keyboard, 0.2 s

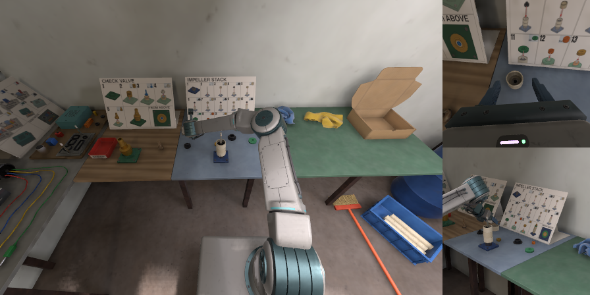R -165 653 735, -15 67 73, 98 -1 21, 68. Camera 1525, 0 74 67, 100 0 0

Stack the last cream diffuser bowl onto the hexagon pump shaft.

> a3 f7 w8
